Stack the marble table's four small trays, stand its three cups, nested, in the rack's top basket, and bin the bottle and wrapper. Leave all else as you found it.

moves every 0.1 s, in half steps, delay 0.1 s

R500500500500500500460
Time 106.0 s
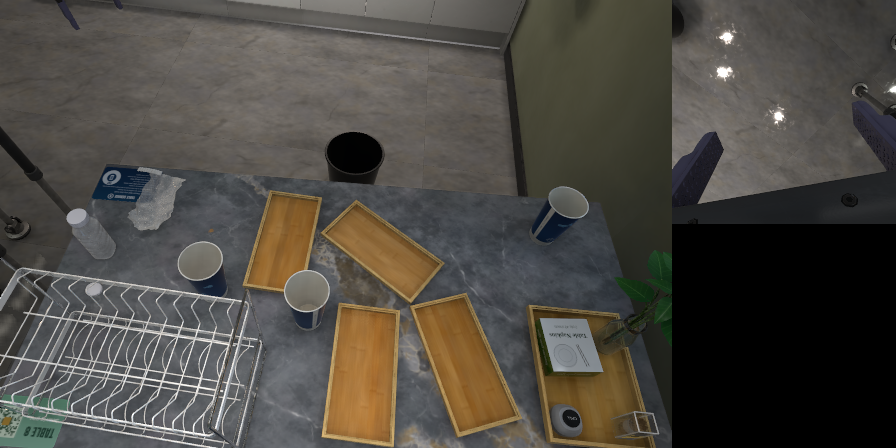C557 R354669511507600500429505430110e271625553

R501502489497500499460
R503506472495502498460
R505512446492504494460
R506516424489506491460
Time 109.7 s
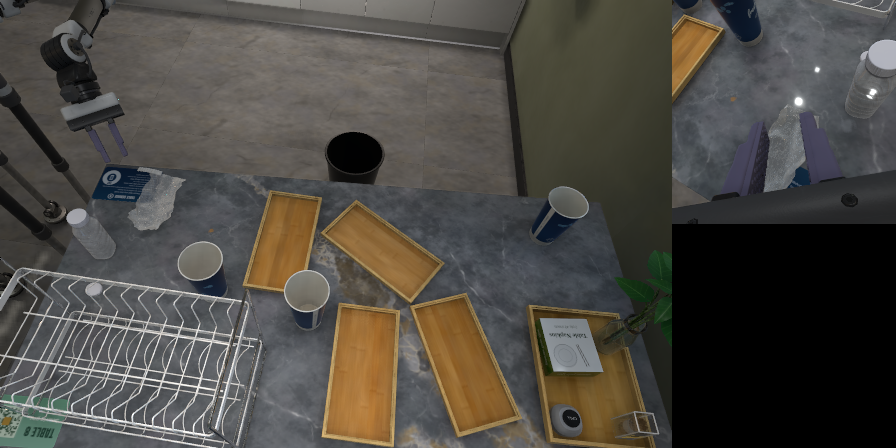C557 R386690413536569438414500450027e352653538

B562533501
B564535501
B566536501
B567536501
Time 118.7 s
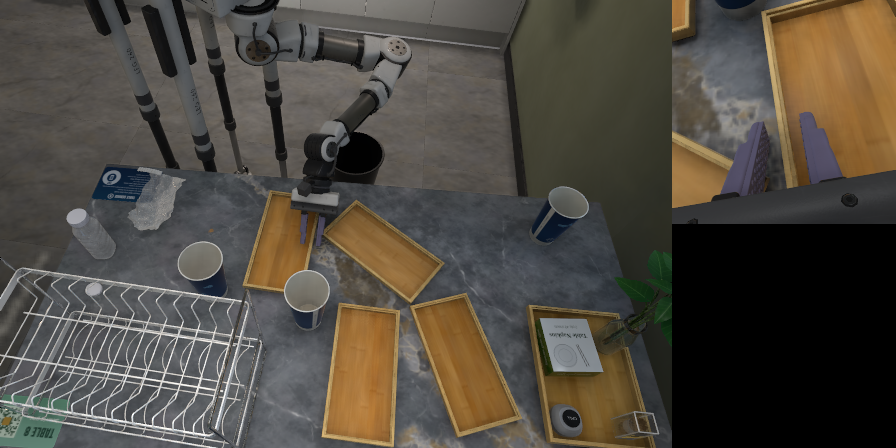C557 R491734385490569429401500514027e543688504

hold
R500500500500500500472
hold
hold
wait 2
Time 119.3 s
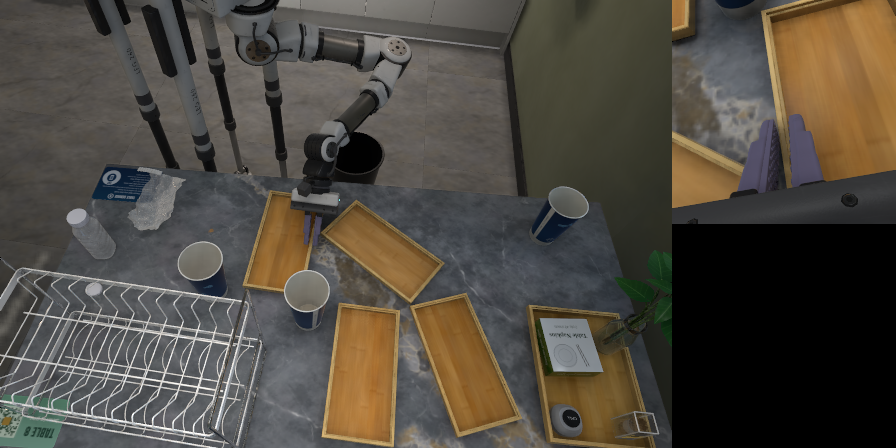C557 R491734385490569429401500514008e543688504

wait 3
R500484507
R503468514
R509452526500496500500e504462527
R519448535500490500500e502458540
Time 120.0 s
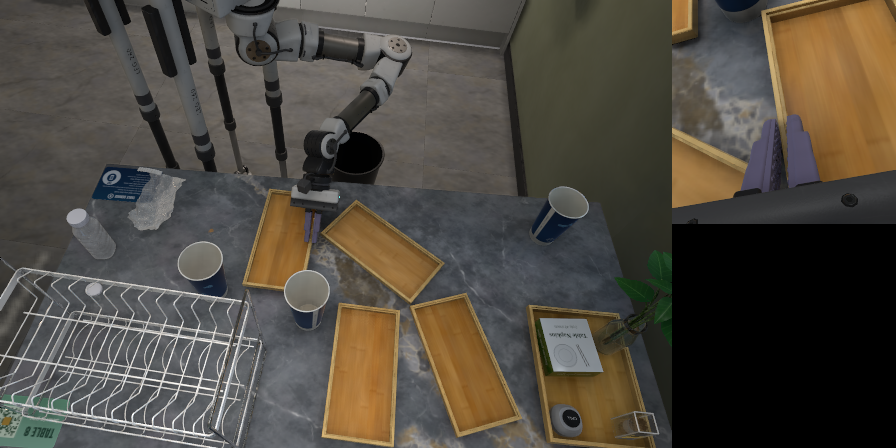C557 R491731386490569429401500514007e544686505

R538458550500480500500
R560470558499472502500
R576478555499464502500
R583480545500462500500
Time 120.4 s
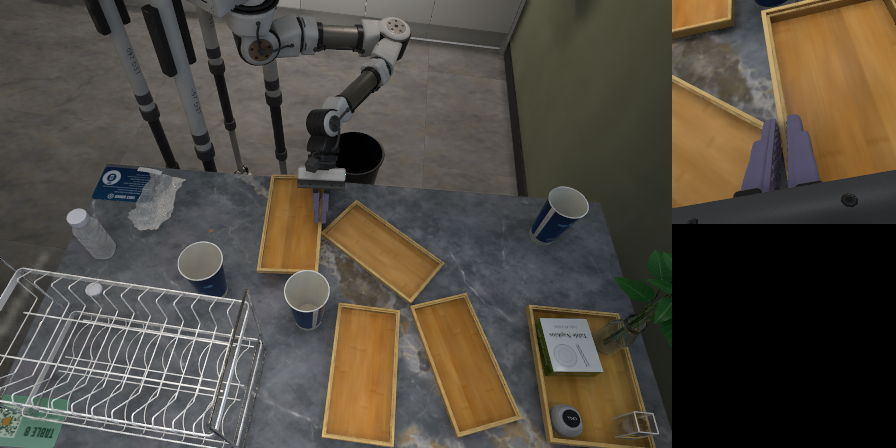C557 R498723396499569428400500502007e542681517

R587482528502462501500
R592478515500462500500e494490520
R596476498500460500500e502490497
R597474482500460500500e510492475
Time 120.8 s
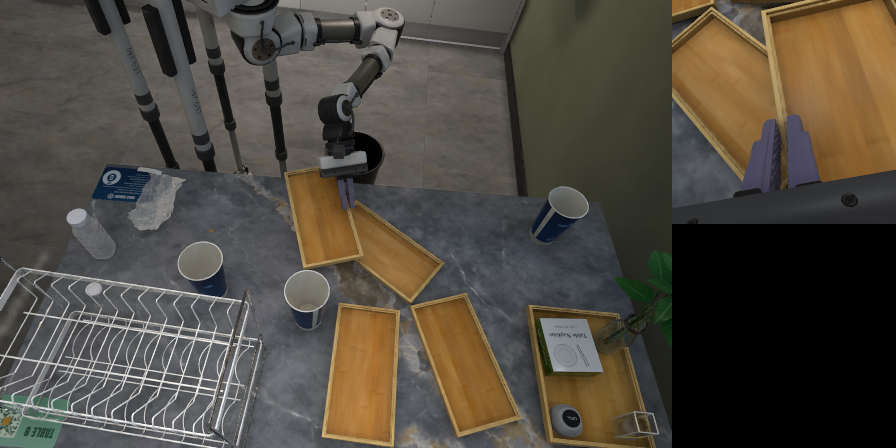C557 R516719402518570431403500475007e540680527

R589476466499462502500e516490453
R578476454498462499500
R565476440498462499500
R552480431500462500500
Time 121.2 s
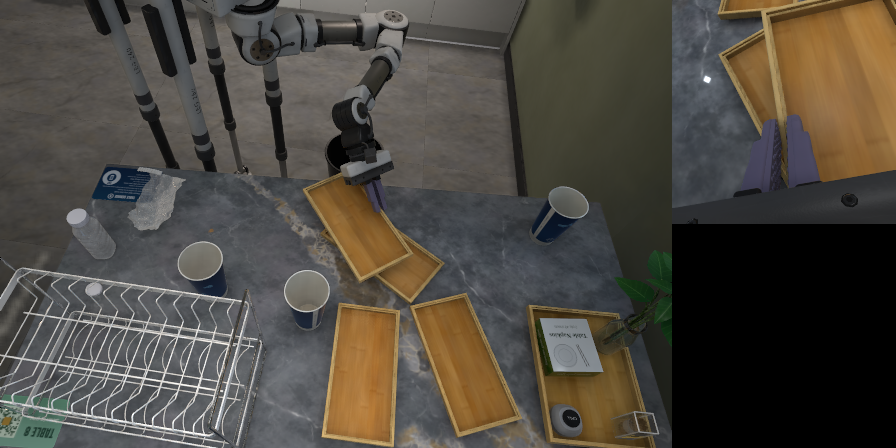C557 R534714396536570438414500449007e543678518

R539484430500464500500
R528488432498470499500
R518490445498478499500
R510492461498486499500
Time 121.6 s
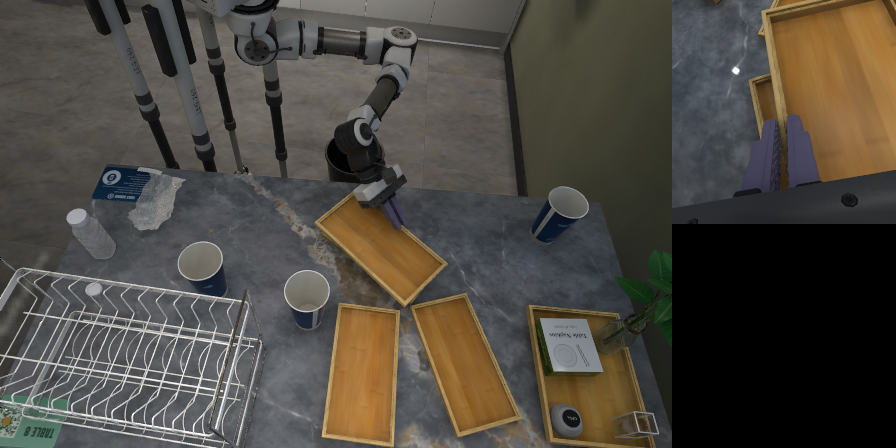C557 R543711383551570450429501429007e545677497

R505494479498492499500
hold
R500500500499500502500
hold
